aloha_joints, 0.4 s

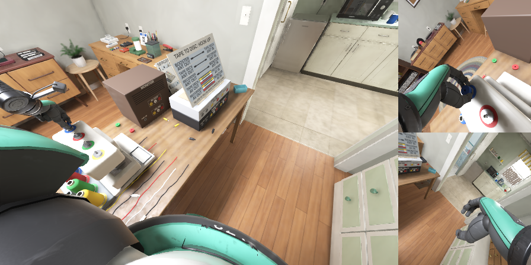R joints 93 113 -47 128 103 -81 20, 314 -398 544, 14 0 -99, 99 0 14, 44, tips 16 17 125, 24 76 125, 6 76 125, -10 40 66, -21 39 59. L joints 61 125 -83 113 62 -45 67, 252 658 264, -2 1 -100, -52 -85 0, 19, tips 16 -27 124, 24 -59 125, 6 -64 126, -9 -40 58, -21 -40 53. Torso joints 331. Base. Head 20 48. Camera 94 27 643, 59 23 -77, 34 -94 -2
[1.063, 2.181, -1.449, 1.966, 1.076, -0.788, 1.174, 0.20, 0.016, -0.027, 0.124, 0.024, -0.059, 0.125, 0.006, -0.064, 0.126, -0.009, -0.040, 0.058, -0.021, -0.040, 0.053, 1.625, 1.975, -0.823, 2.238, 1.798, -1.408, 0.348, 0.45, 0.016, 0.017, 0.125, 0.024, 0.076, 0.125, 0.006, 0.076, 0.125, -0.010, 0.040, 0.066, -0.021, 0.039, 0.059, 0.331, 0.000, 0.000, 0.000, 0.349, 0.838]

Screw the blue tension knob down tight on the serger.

[1.132, 2.221, -1.534, 1.829, 1.730, -0.526, 0.040, 0.05, 0.015, -0.043, 0.120, 0.022, -0.050, 0.122, 0.006, -0.052, 0.122, -0.010, -0.042, 0.057, -0.021, -0.041, 0.051, 1.626, 1.976, -0.822, 2.240, 1.799, -1.409, 0.349, 0.46, 0.016, 0.017, 0.125, 0.024, 0.076, 0.125, 0.006, 0.076, 0.125, -0.010, 0.041, 0.065, -0.021, 0.039, 0.059, 0.331, 0.000, 0.000, 0.000, 0.349, 0.838]
